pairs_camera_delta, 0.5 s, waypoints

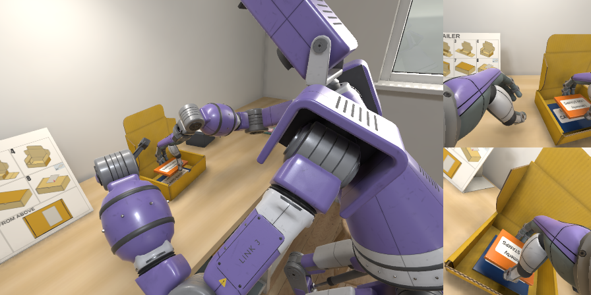R -191 63 859, 2 89 46, -88 -20 42, 70, tips 15 2 124, 21 87 125, 4 88 125, -12 87 121. L -266 93 669, 17 46 87, 92 25 -31, 32, tips 15 -23 124, 24 -70 125, 6 -70 125, -10 -40 66. Base. Camera 516, -4 -89 -45

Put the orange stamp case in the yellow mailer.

R: position x=+2 y=+42 z=+23 rotation rx=-0.2 ry=-0.2 rz=+0.4 grip=-15 thumb thumb_x=+0 thumb_y=+17 thumb_z=+0 index index_x=+0 index_y=-9 index_z=+0 middle middle_x=+0 middle_y=-5 middle_z=+0 ring ring_x=+0 ring_y=-2 ring_z=+0 | L: position x=+0 y=-1 z=+0 grip=+1 thumb thumb_x=+0 thumb_y=+0 thumb_z=+0 index index_x=+0 index_y=+0 index_z=+0 middle middle_x=+0 middle_y=-1 middle_z=+0 ring ring_x=+0 ring_y=+0 ring_z=+0 | base forward=+0 left=+0 turn_left=+0.0
